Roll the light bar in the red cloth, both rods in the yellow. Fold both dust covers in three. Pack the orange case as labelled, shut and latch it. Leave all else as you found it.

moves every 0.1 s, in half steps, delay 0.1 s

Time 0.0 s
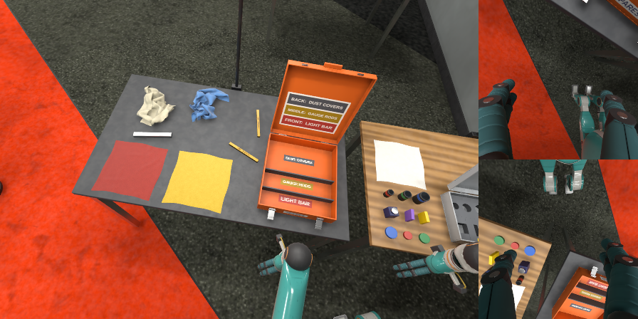C563 R660717266499600500403499474126t500425646i512574647m488574647e732677278 L550735268499600500597501526126t500575645i512426647m488426647e537693196

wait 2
B500501500
B501503499
B502504499
B502505499
B502506499
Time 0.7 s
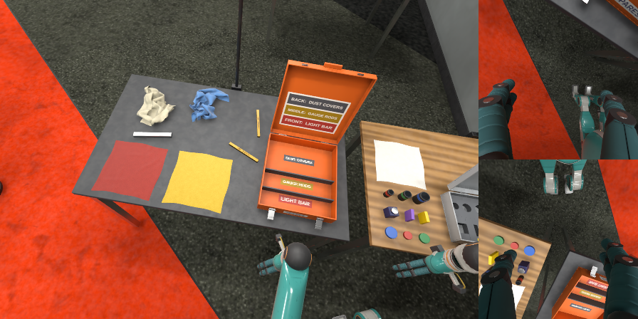C563 R659717266499600500403499474126t500425646i512574647m488574647e731677278 L549735269499600500597501526126t500575645i512426647m488426647e536693197

B502507498
B503508498
B503510498
B504511498
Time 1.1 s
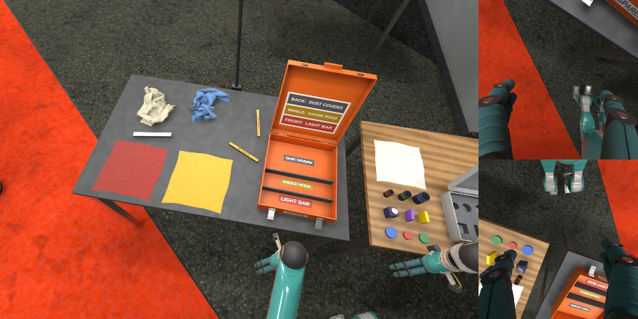C563 R656717266499600500403499475126t500425646i512574647m488574647e729677277 L546735269499600500597501526126t500575645i512426647m488426647e533693198

B504512498
B505513497
B505515497
B505516497
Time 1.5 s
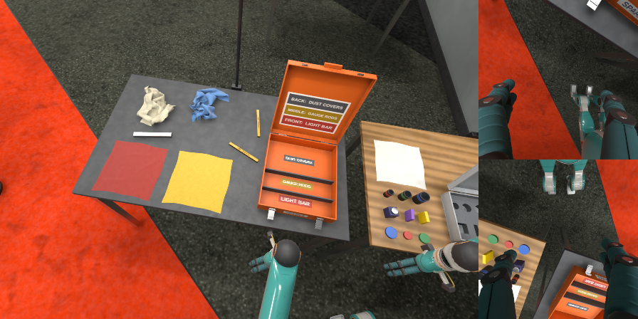C563 R651717267499600500403499475126t500425646i512574647m488574647e722677277 L541735271499600500597501525126t500575645i512426647m488426647e526693199

B506517496
B506518496
B507519496
B507520496
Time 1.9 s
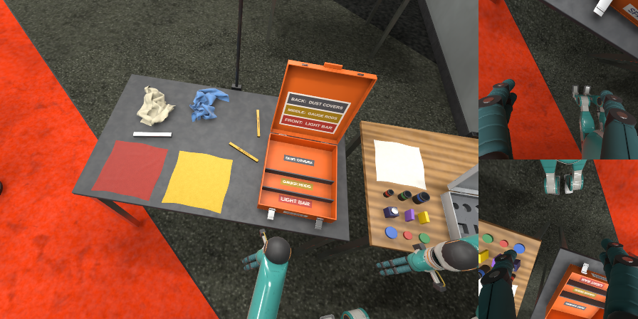C563 R644717268499600500403499476126t500425646i512574647m488574647e715677277 L534735273499600500597501524126t500575645i512426647m488426647e518693202

B507521495
B507522495
B508523495
B509524495
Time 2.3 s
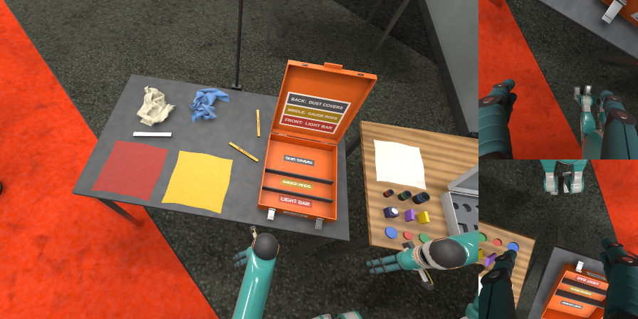C563 R636717269499600500403499478126t500425646i512574647m488574647e709677277 L527735275499600500597501522126t500575645i512426647m488426647e511693204

B509525495
B509526494
B509527494
B510528494
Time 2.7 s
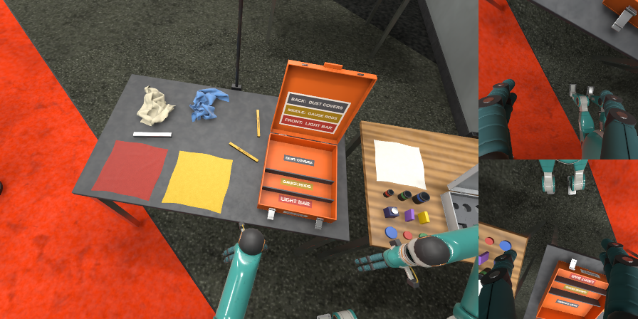C563 R627717270499600500402499479126t500425646i512574647m488574647e700677277 L517735278499600500598501521126t500575645i512426647m488426647e500693207

B510529494
B511530494
B511531493
B511531493
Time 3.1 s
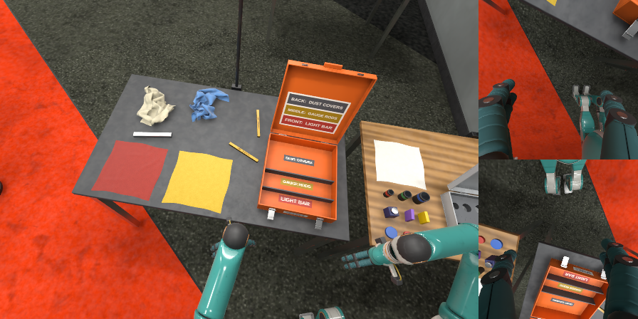C563 R615717272499600500402499481126t500425646i512574647m488574647e688677278 L506735282499600500598501519126t500575645i512426647m488426647e488693211

B511532493
B512533493
B512534493
B512535493
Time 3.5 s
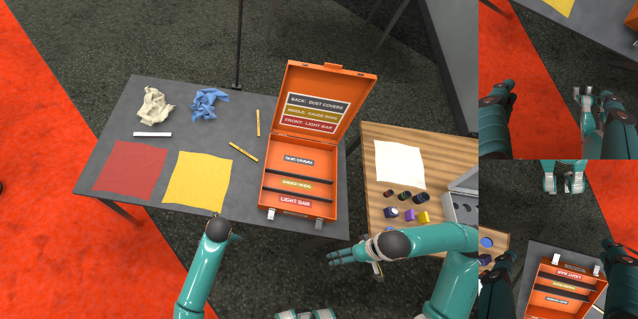C563 R601717274499600500401499483126t500425646i512574647m488574647e673677279 L492735287499600500599501517126t500575645i512426647m488426647e470693217

B512535492
B512536492
B513536492
B513537492
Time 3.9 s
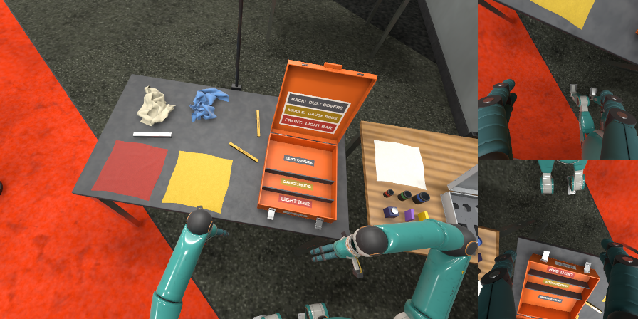C563 R589717277499600500401499485126t500425646i512574647m488574647e662677280 L480735292499600500599501515126t500575645i512426647m488426647e459693222

B513538492
B513538492
B514538492
B514539492
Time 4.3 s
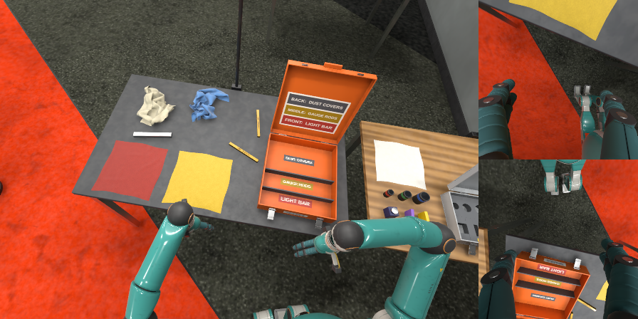C563 R574717280499600500401499488126t500425646i512574647m488574647e648677281 L466735297499600500599501512126t500575645i512426647m488426647e443693228

B514540491
B514540491
B514540491
B514541492
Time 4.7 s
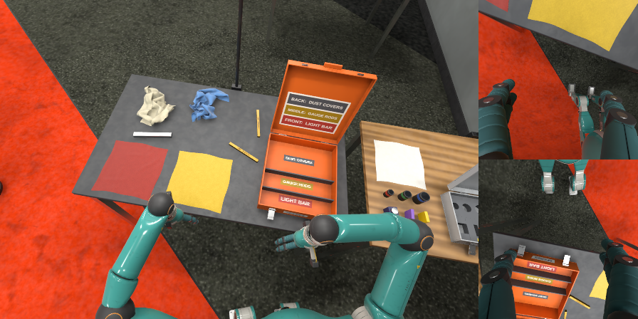C563 R559717284499600500400499490126t500425646i512574647m488574647e633677283 L451735304499600500600501510126t500575645i512426647m488426647e427693235

B515541491
B515541491
B515541491
B514542491
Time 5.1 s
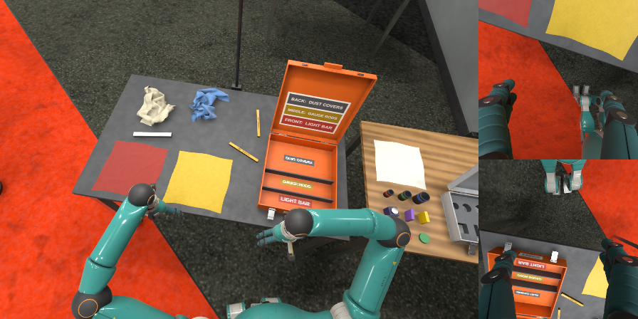C563 R542717289499600500400499493126t500425646i512574647m488574647e613677286 L434735312499600500600501507126t500575645i512426647m488426647e406693245

B514542491
B515542491
B515542491
B515542491
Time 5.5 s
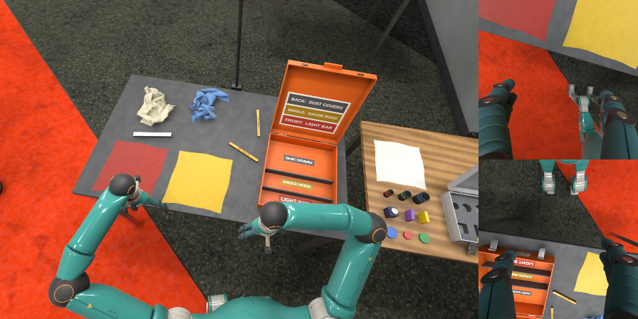C563 R528717293499600500400499496126t500425646i512574647m488574647e601677288 L421735319499600500600501505126t500575645i512426647m488426647e393693252

B515542491
B515542491
B515542491
B515542491
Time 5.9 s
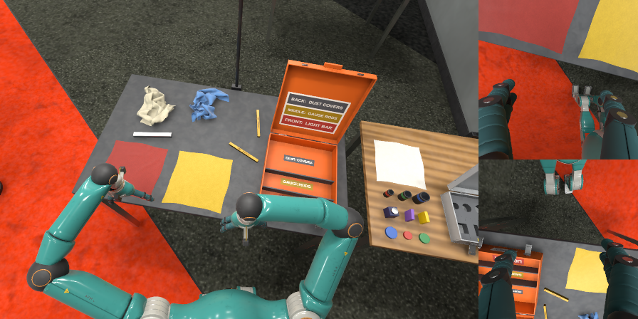C563 R512717298499600500400499498126t500425646i512574647m488574647e585677292 L406735327499600500600501502126t500575645i512426647m488426647e376693261

B515542491
B514542491
B514542491
B514541491
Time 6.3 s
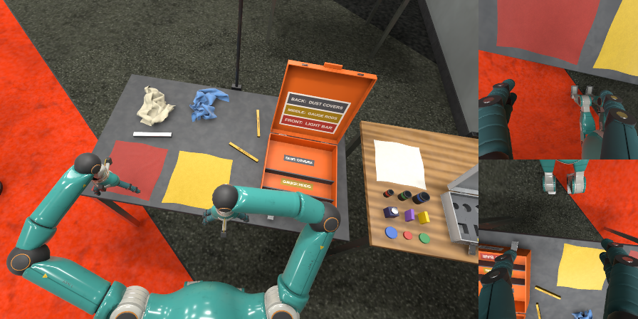C563 R494717305499600500400499501126t500425646i512574647m488574647e565677296 L389735337499600500600501499126t500575645i512426647m488426647e355693272

B515541491
B515540492
B514540492
B514540491
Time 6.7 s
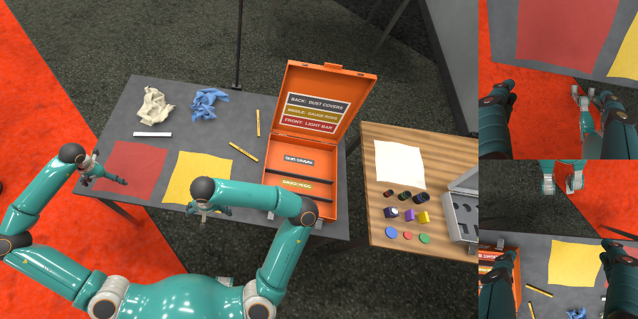C563 R481717310499600500400499504126t500425646i512574647m488574647e554677300 L377735345499600500600501497126t500575645i512426647m488426647e343693280

B514540491
B514539492
B513539492
B513538492
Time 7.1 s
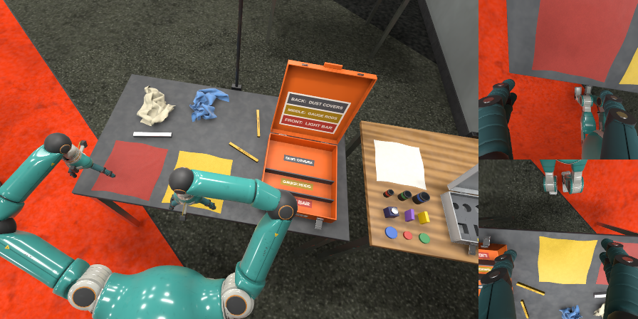C563 R465717317499600500400499506126t500425646i512574647m488574647e535677305 L361735355499600500600501494126t500575645i512426647m488426647e324693292

B513538492
B513537492
B513536492
B513536492
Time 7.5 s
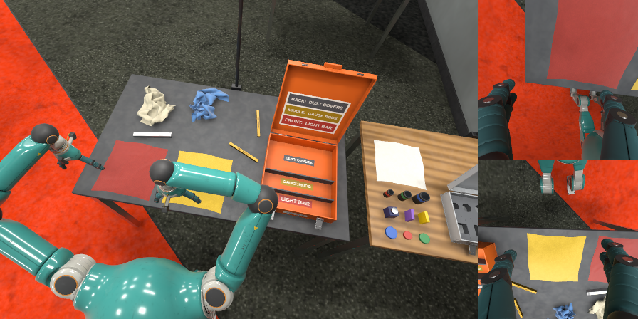C563 R453717322499600501400499509126t500425646i512574647m488574647e525677308 L350735362499600500600501492126t500575645i512426647m488426647e314693299

B513535492
B512534493
B512534493
B511533493
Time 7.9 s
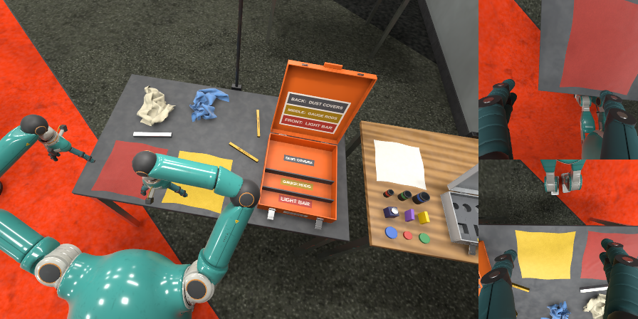C563 R440717329499600501401499511126t500425646i512574647m488574647e512677313 L339735371499600500599501489126t500575645i512426647m488426647e301693308

B511532493
B511531493
B511531493
B510530494
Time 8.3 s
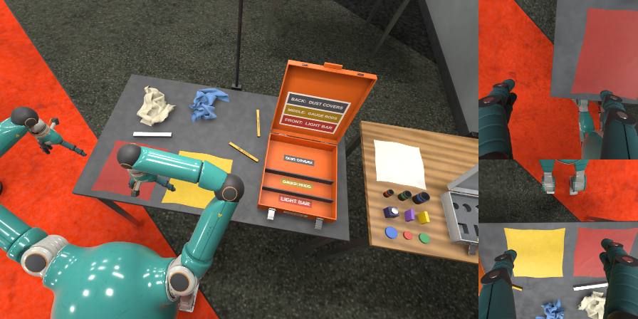C563 R429717334499600501401499513126t500425646i512574647m488574647e500677317 L328735378499600500599501487126t500575645i512426647m488426647e289693317

B510529494
B510528494
B510527494
B509526494
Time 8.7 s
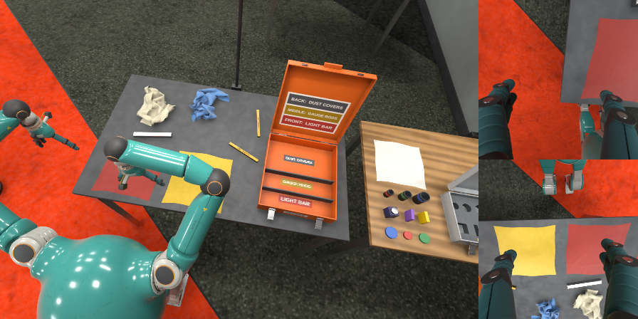C563 R419717340499600501401499515126t500425646i512574647m488574647e490677321 L319735386499600500599501485126t500575645i512426647m488426647e278693325

B509525495
B508524495
B508523495
B508522495
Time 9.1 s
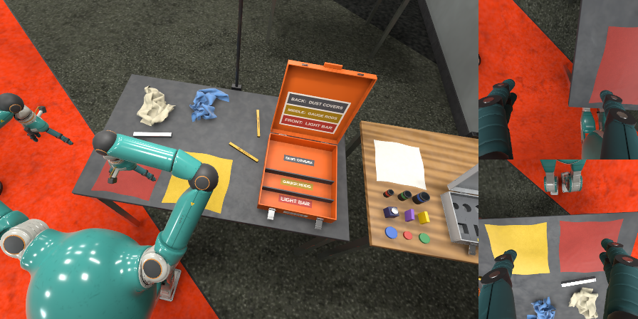C563 R410717345499600501401499516126t500425646i512574647m488574647e481677325 L311735392499600500599501484126t500575645i512426647m488426647e269693332

B507521496
B507520496
B507519496
B506518496
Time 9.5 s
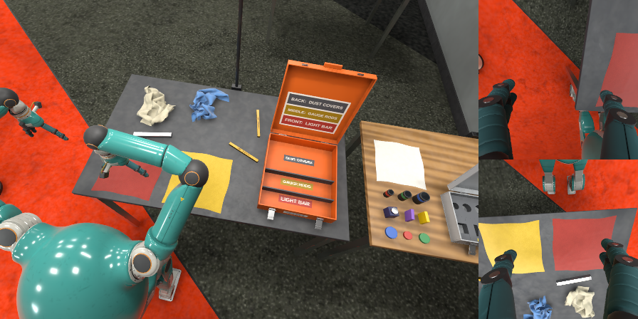C563 R402717349499600501402499518126t500425646i512574647m488574647e471677329 L303735399499600500598501482126t500575645i512426647m488426647e260693340

B505517496
B505515496
B505514497
B505513497
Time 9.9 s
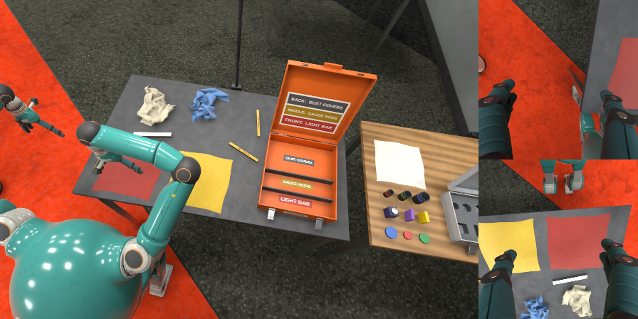C563 R397717352499600501402499519126t500425646i512574647m488574647e467677331 L299735402499600500598501481126t500575645i512426647m488426647e256693344

B504512498
B504511498
B503510498
B503509498
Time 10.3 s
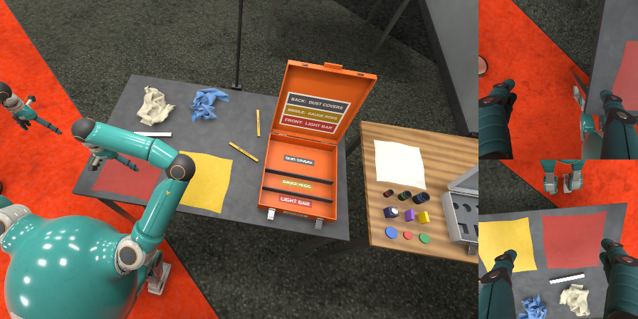C563 R393717355499600501402499520126t500425646i512574647m488574647e463677333 L295735406499600500598501481126t500575645i512426647m488426647e252693347

B503507498
B502506499
B502505499
B501504499
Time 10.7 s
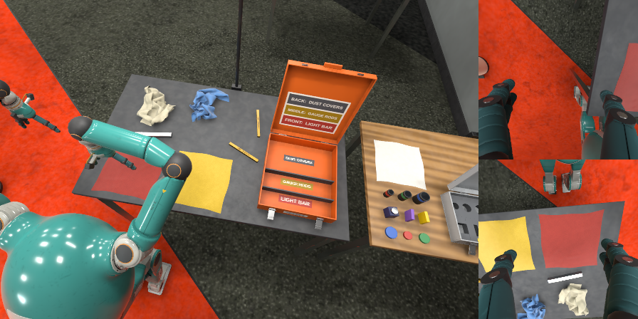C563 R390717357499600501402499520126t500425646i512574647m488574647e460677334 L293735408499600500598501480126t500575645i512426647m488426647e249693349

hold
hold
hold
hold
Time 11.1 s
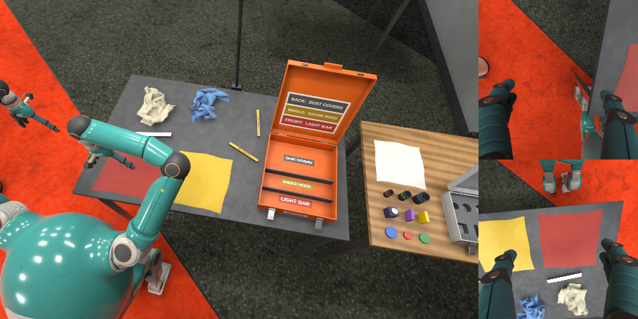C563 R389717357499600501402499520126t500425646i512574647m488574647e459677334 L292735408499600500598501480126t500575645i512426647m488426647e248693350

hold
R503512521500484500500t500501500i500499500m500499500 L510506501500486500500t500498500i500502500m500502500
R507526543500470500500t500510500i500490500m500490500 L524510502500472500500t500490500i500510500m500510500
R508532551500464500500t500512500i500488500m500488500 L530514503500468500500t500488500i500512500m500512500
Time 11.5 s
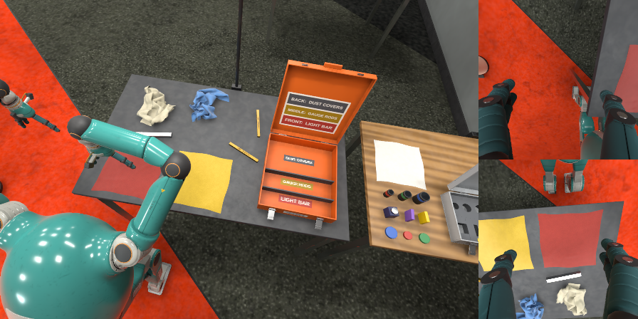C563 R390718358499600501401499516126t500425646i512573647m488573647e459678335 L293735408499600500599501484126t500575646i512426647m488426647e249693350

R508530551500464500500t500511499i500489499m500489499 L527514502500468500500t500489500i500511500m500511500
R507530550500464500500t500508499i500490499m500490499 L526514501500466500500t500492500i500511500m500511500
R507530550500464500500t500506500i500489500m500489500e495524519 L529512501500466500500t500494500i500511500m500511500
R508530551500464500500t500506500i500488500m500488500 L529512501499468498500t500495500i500511500m500511500
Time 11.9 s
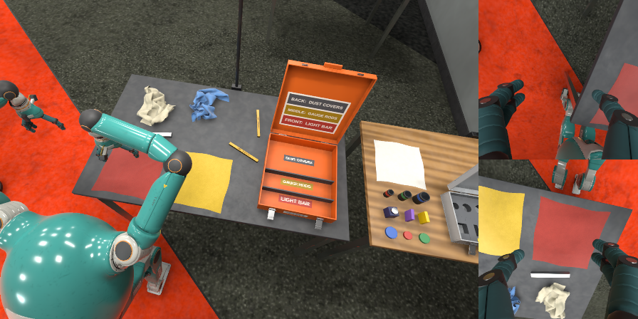C563 R391724369499600500401499489103t500439645i512559647m488559647e459685341 L299738409499600500600501508104t500561646i512441647m488441647e251692353

R508530551500464500500t500506500i500488500m500488500 L527514502499468498500t500494500i500511500m500511500
R507530550500462500500t500507500i500488500m500488500 L527514502500466500500t500493500i500511500m500511500
R507530550500462500500t500508500i500488500m500488500 L527514502500466500500t500492500i500511500m500511500
R507530550503464501500t500509500i500489500m500489500 L529514501500468500500t500492500i500511500m500511500e515490510
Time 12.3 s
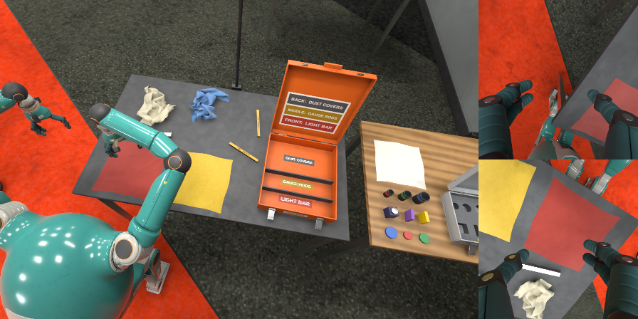C563 R393732382500600499409499459079t500447646i512543647m488543647e456692347 L306741409499600500593501536080t500553646i512456647m488456647e255692356

R507530550503464501500t500509500i500495500m500495500 L529514501500468500500t500491500i500512500m500512500
R508530549500464500500t500509500i500496500m500496500 L526512501500468500500t500491500i500512500m500512500
R508532551500464500500t500509500e486522515 L526514501500468500500t500491500i500505500m500505500
R508532551500464500500t500502500i500497500m500497500e485518514 L527512502500468500500t500490500i500505500m500505500
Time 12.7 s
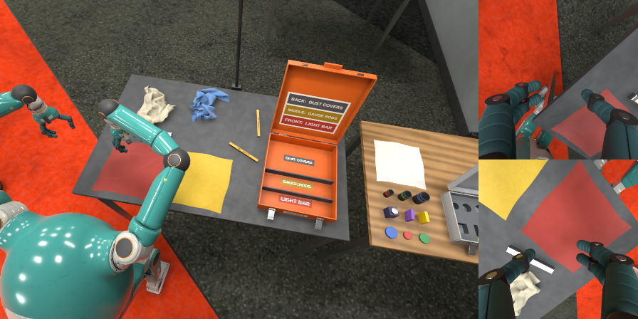C563 R395737391500600500421499439062t500457646i512536647m488536647e455696350 L311744409499600500584501554059t500544646i512467647m488467647e257690358

R507530550500462500500t500511498i500490498m500490498 L529512501500466500500t500488500
R507530550501462502500t500502500i500499500m500499500 L529512501500466500500t500497499i500505499m500505499
R507530550503464501500t500512498i500494499m500494499 L527514502499468498500t500488497i500511497m500511497
R508530551503464501500t500499501i500505501m500505501 L527514502501468497500t500496499i500502499m500502499
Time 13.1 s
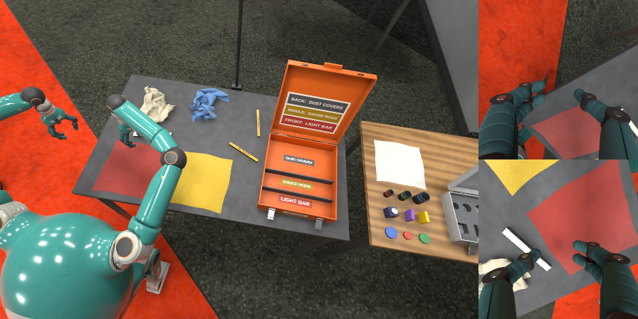C563 R396744402500600499441499420047t500466645i512530646m488530646e451701353 L317747410499600500568501573043t500532646i512472647m488472647e261689361

R507530550500464500500 L527512502500468500500t500489498i500505499m500505499
R507530550500464500500 L529512501500468500500t500502501i500494501m500494501e522490510
R507530550502464499500 L529512501500466500500i500495501m500495501
R508532551503462501500 L528512500500466500500
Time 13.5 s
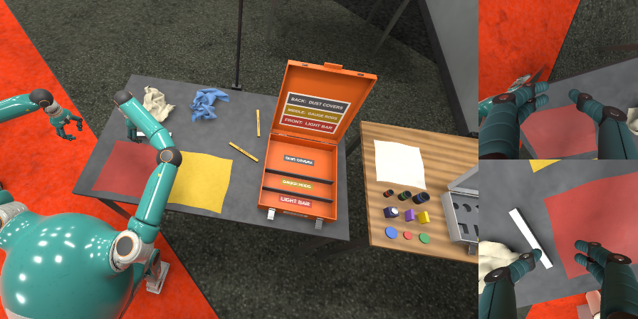C563 R398750413500600499464499407051t500465646i512534647m488534647e445706357 L323749410500600500548500588030t500525644i512477645m488477645e265688363

R507530550501462502500 L527514502500468500500
R507530550500464500500 L527514502500468500500
R505530546502466499500 L524512502500470500500
R503520528503478501500 L514508501500480500500
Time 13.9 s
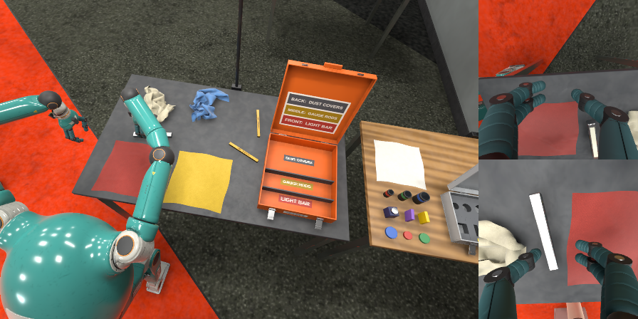C563 R400758425500600499494499400052t500465646i512534647m488534647e433711361 L330753410500600500522500597040t500529645i512473646m488473646e270687366

R502506511
L502500499
hold
hold
